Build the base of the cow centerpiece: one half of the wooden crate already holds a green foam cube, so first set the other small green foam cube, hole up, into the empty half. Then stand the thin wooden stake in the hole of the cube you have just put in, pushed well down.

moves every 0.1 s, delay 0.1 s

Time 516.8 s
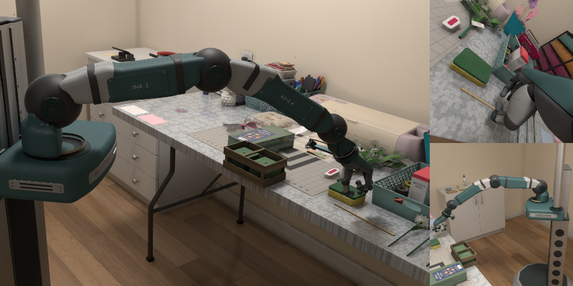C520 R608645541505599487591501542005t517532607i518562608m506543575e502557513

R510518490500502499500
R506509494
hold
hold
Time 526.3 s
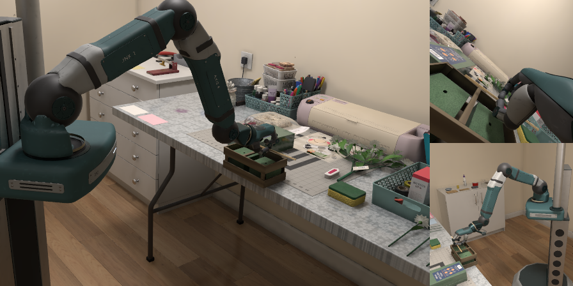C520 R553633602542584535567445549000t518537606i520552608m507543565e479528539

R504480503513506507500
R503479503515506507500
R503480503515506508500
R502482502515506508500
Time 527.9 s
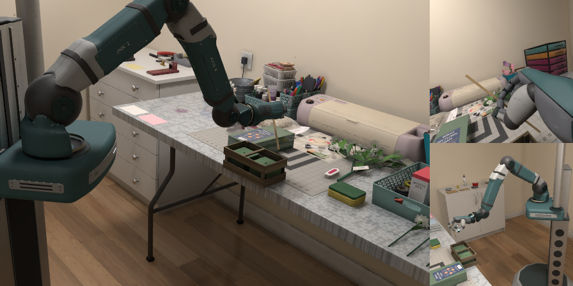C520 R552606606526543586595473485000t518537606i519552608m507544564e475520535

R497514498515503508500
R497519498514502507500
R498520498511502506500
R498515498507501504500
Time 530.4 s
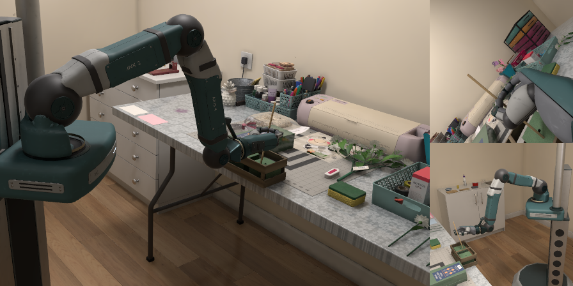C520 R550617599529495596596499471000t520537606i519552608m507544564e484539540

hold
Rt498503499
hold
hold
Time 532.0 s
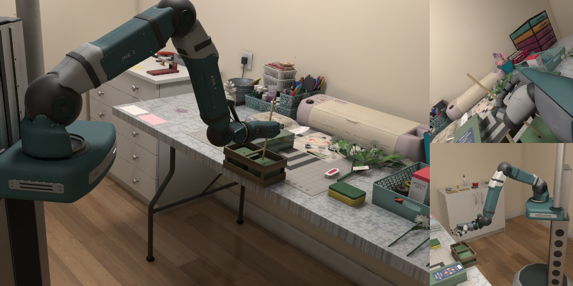C520 R550615605525525594597494476000t519537607i519552608m507544564e479528538

R500500500500500500500
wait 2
R499501500501500498500
R499502499501500496500
R498503499502500495500
R498503499502500494500
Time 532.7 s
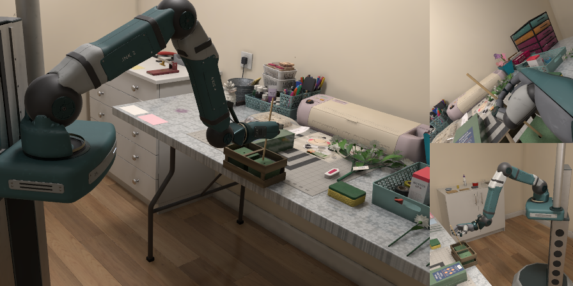C520 R550616605525523594597491476000t519537607i519552608m507544564e480530539

R498503499502500494500
R498502499502500495500
hold
hold
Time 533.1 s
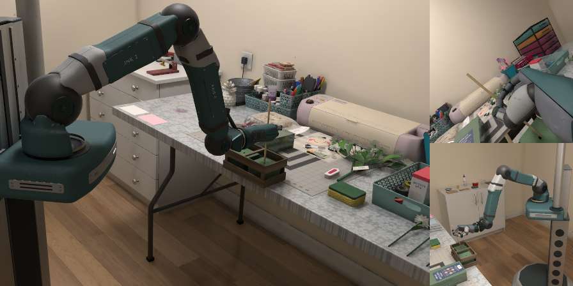C520 R549617605527519595596485476000t519537607i519552608m507544564e481533540

hold
hold
R501501501
R501503502
R500503502
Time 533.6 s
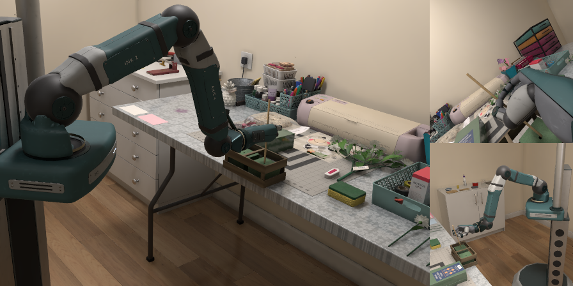C520 R550617605527518595596484476000t519537607i519552608m507544564e481534540

R500502501499500500500
R500502501
R500501501500500500500
R500501500502500500500
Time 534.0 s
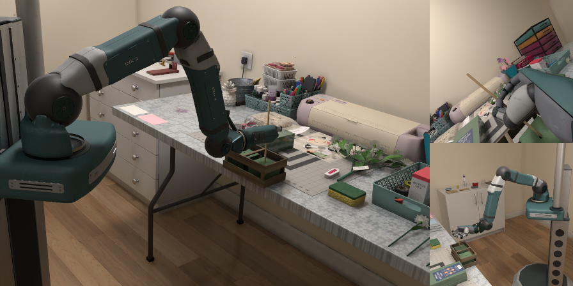C520 R550618606526519595596484477000t519537607i519552608m507544564e481535541

R499500498504500500500
R499500495507501500500
R500500493508501499500
R500500495
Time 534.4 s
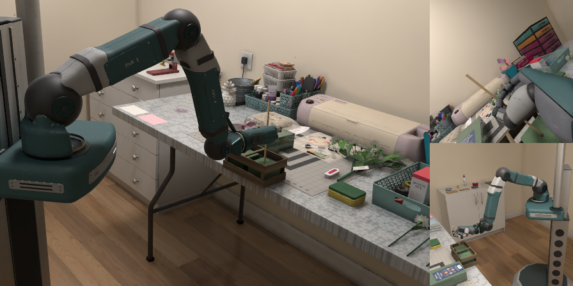C520 R549618604527512596596486475000t519537607i519552608m507544564e482537541

R500501498502500500500
hold
hold
R500499500
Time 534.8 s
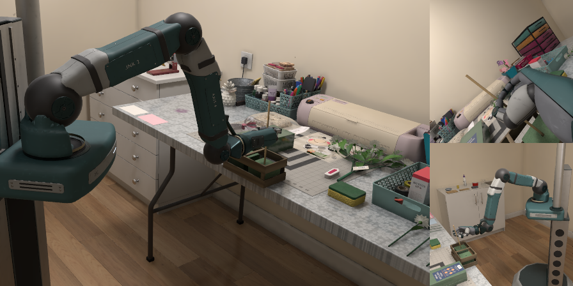C520 R549618604527509596596486474000t519537607i519552608m507544564e483538541

hold
hold
hold
R500499497503500500500
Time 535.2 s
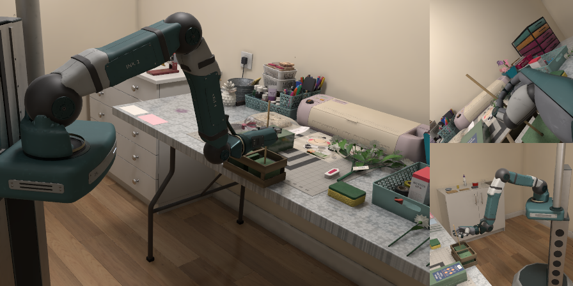C520 R549617604527509596596486474000t519537607i519552608m507544564e483538541

R500499494507501500500
R500501492509501500500
R500501491510501500500
R499501490510501499500t498502498i501496497
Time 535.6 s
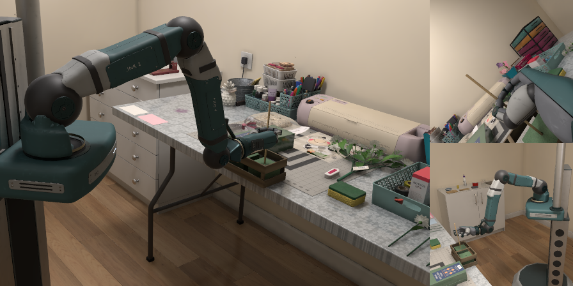C520 R549617601528497596595489472000t519537607i519553608m507544564e484541541

R499502489510500499500
R500505490509500499500
R500506492508500499500
R499505496
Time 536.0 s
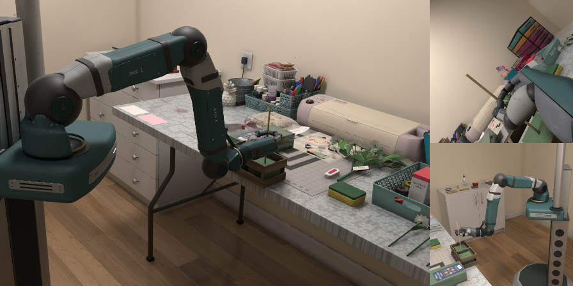C520 R549618597528484595595492470000t518537606i519552608m507544564e486547541

hold
R500500499
hold
hold
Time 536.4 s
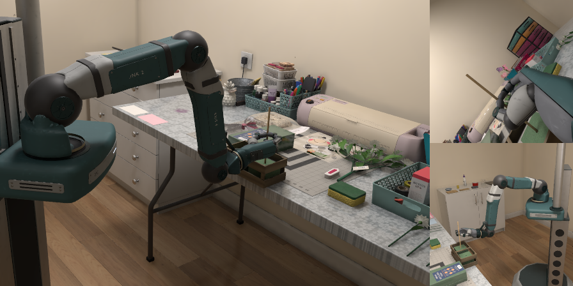C520 R549619596528483594595492470000t518537606i519552608m507544564e487548541

hold
R500503501500500501500
R501507501499500502500
R501511501498500503500
R500513500498500503500
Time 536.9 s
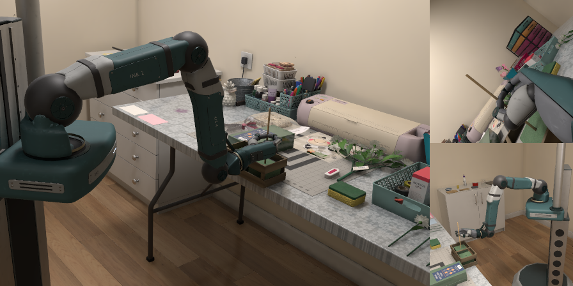C520 R549621596528485595595494470000t518537606i519552608m507544564e487549541

R500512500
R500510499499500501500
R500508499
R500505500
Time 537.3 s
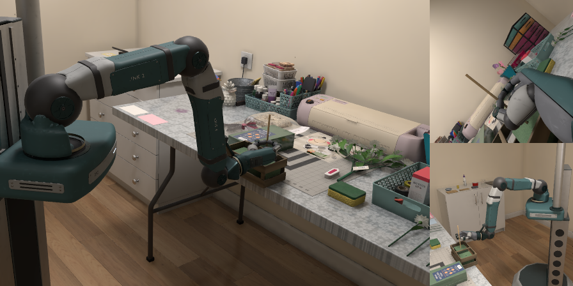C520 R549626596529487595595496470000t517537606i519552608m507544564e487552542

R500503500
hold
Rt500503499
hold
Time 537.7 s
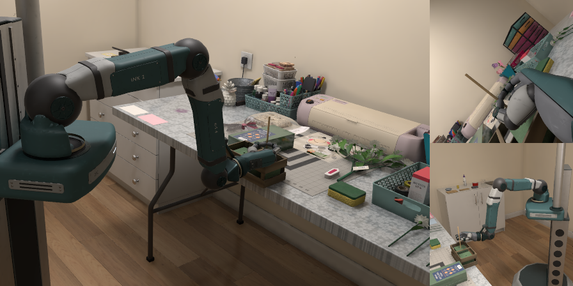C520 R549627596529487595595495470000t517537606i519552608m507544564e488553542

hold
hold
Rt500502500i500498499
Rt500501500i500499500
Rt500498500i500502500
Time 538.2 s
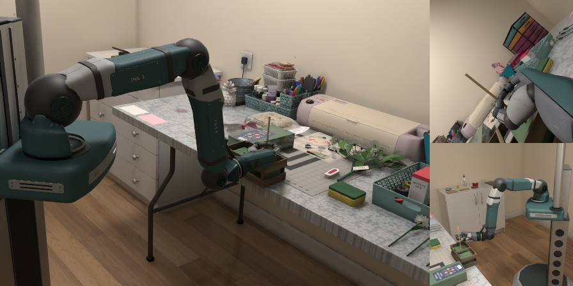C520 R549627596529487595595496470000t517537606i519552608m507544564e488553542

Rt500495501i500504500
Rt500490500i499512500m500500502
Rt499482502i498521500m500499505
Rt496481506i496525505m500500506
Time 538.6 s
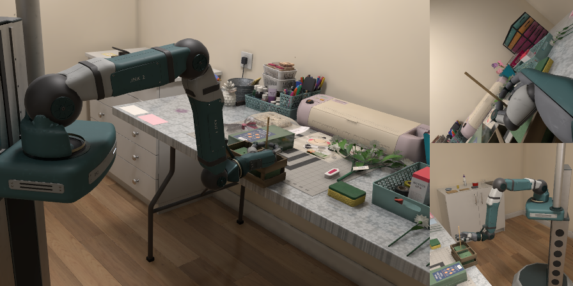C520 R549627596529487595595496470012t517527607i518564608m507544566e488553542

Rt497487504m499500506
Rt498492503m499500505
hold
hold
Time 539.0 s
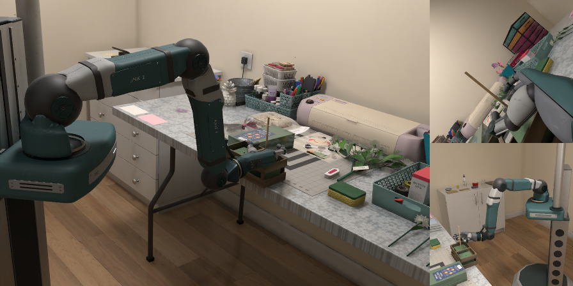C520 R549627596529487595595496470035t514513612i515582613m506544573e488553542

Rt501499500m500500501
R500500499
hold
R499499496
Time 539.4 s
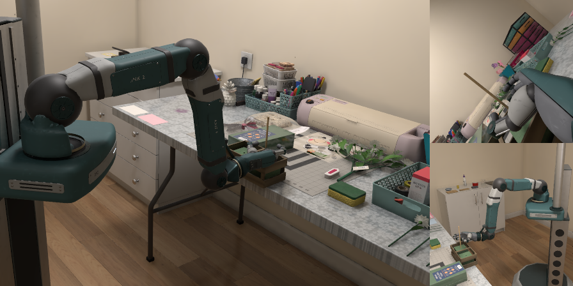C520 R549627596529487595595496470036t515512612i515582613m506544574e488553542

R497498491500501500500
R495496484500502500500
R493492478500503500500
R491486473500503500500
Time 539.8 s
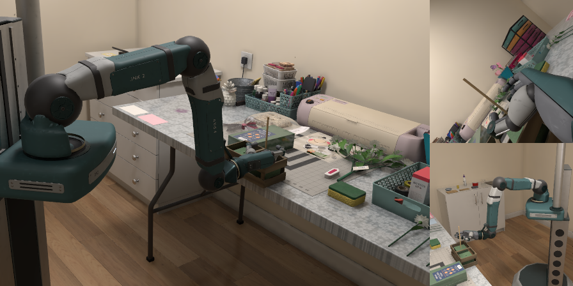C520 R547625590531488594595496468036t516512612i515582613m506544574e488550540

R490478470500504500500
R490472470500504500500
R491472474500503500500
R493477479501503500500
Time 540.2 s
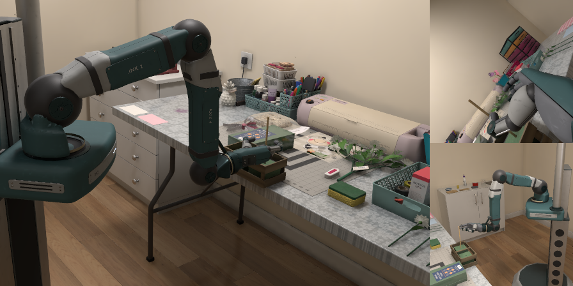C520 R543615577537488592593496463036t516512612i515582613m506544574e487538534

R495483485
R497489491500501499500
R499494496
hold
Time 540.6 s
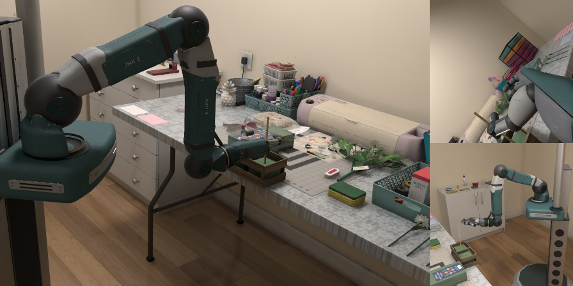C520 R542609573538488592592495461036t516512612i515582613m506544574e486532531

hold
hold
hold
hold
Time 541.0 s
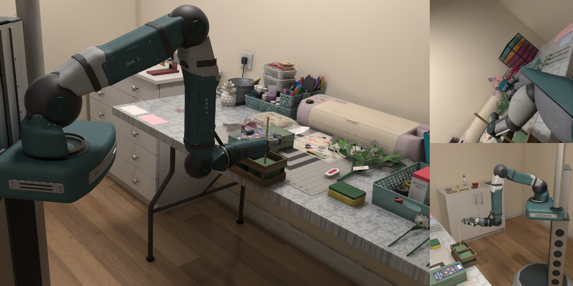C520 R542609573538488591592495461036t516512612i515582613m506544574e486532531

hold
hold
hold
hold
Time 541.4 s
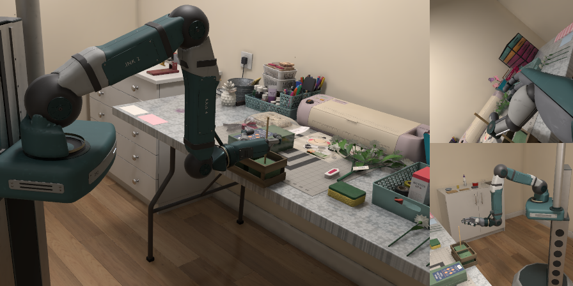C520 R542609573538488591592495461036t516512612i515582613m506544574e486532531

done
